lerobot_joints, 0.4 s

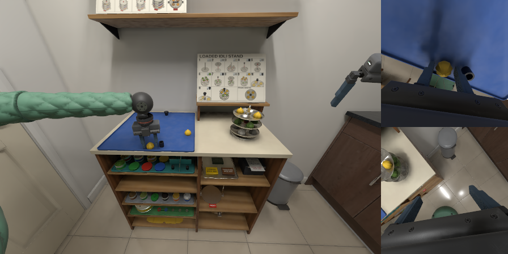R joints 139 69 -104 126 -76 99 -110, 571 -360 281, 33 -9 -94, -26 -97 0, 110. L joints 119 68 -114 129 100 -86 -98, 579 325 22, 0 0 -100, 41 -91 0, 46. Torso joints 453. Base. Camera 146 21 398, 85 20 -49, 23 -97 0
{"right_j1.pos": 138.8, "right_j2.pos": 69.1, "right_j3.pos": -103.7, "right_j4.pos": 126.0, "right_j5.pos": -76.4, "right_j6.pos": 99.3, "right_j7.pos": -109.9, "right_grip.pos": 100, "left_j1.pos": 119.3, "left_j2.pos": 68.2, "left_j3.pos": -114.2, "left_j4.pos": 129.3, "left_j5.pos": 99.9, "left_j6.pos": -85.5, "left_j7.pos": -97.6, "left_grip.pos": 42, "t1.pos": 452.8, "forward.pos": 0.0, "left.pos": 0.0, "turn_left.pos": 0.0}

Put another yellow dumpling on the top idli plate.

{"right_j1.pos": 138.8, "right_j2.pos": 69.1, "right_j3.pos": -103.7, "right_j4.pos": 126.0, "right_j5.pos": -76.4, "right_j6.pos": 99.3, "right_j7.pos": -109.9, "right_grip.pos": 100, "left_j1.pos": 119.3, "left_j2.pos": 68.2, "left_j3.pos": -114.2, "left_j4.pos": 129.2, "left_j5.pos": 100.0, "left_j6.pos": -85.6, "left_j7.pos": -97.6, "left_grip.pos": 36, "t1.pos": 452.8, "forward.pos": 0.0, "left.pos": 0.0, "turn_left.pos": 0.0}
